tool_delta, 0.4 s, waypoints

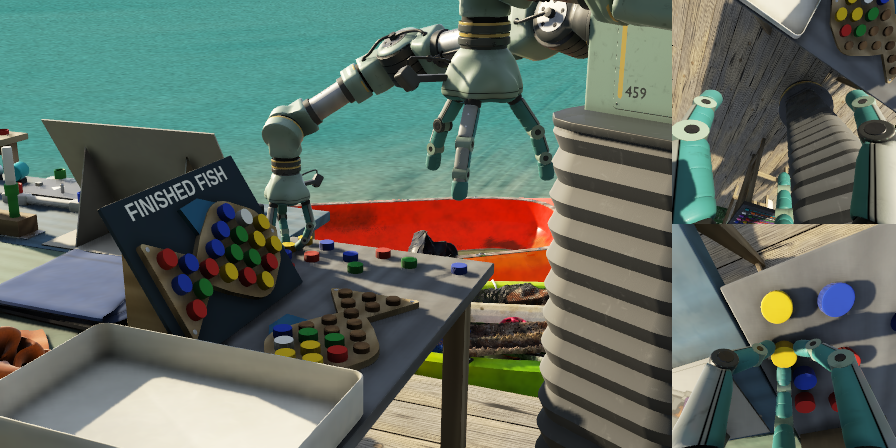R -105 582 1748, 0 100 0, 30 0 -96, 26, tips 0 -20 148, 18 11 148, -19 11 148. L 169 260 1041, 0 100 0, -58 0 81, 142, tips 0 82 147, 71 -41 147, -71 -41 147. Base. Camera 601, 0 30 95, 100 1 0

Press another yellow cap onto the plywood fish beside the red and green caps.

R505517474500500500482t500525485i471483479m530483479 L500500500500500500500 B501500500
